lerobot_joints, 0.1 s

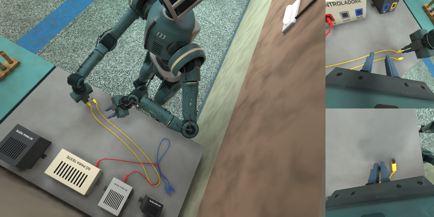R joints 54 -9 -44 48 33 -92 -71, 551 25 38, 1 8 -100, -95 -32 -3, 7. L joints 37 58 -51 129 35 -69 -122, 470 201 154, 65 -18 -74, -13 -98 12, 31. Torso joints 489. Base. Camera 528 556 1091, -33 -24 -91, -85 49 18
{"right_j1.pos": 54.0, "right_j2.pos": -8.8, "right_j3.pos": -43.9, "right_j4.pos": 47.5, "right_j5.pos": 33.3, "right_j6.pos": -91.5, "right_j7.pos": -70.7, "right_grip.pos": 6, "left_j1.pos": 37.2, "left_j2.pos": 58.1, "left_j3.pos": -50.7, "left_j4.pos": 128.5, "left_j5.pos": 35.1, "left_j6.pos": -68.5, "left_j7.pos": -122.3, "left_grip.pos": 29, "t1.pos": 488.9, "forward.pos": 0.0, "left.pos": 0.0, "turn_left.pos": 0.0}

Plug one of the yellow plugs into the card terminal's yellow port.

{"right_j1.pos": 50.0, "right_j2.pos": -4.4, "right_j3.pos": -43.0, "right_j4.pos": 59.9, "right_j5.pos": 35.9, "right_j6.pos": -89.9, "right_j7.pos": -76.6, "right_grip.pos": 0, "left_j1.pos": 40.1, "left_j2.pos": 57.6, "left_j3.pos": -48.4, "left_j4.pos": 122.5, "left_j5.pos": 52.4, "left_j6.pos": -64.5, "left_j7.pos": -127.8, "left_grip.pos": 29, "t1.pos": 488.8, "forward.pos": 0.1, "left.pos": 0.1, "turn_left.pos": 0.0}
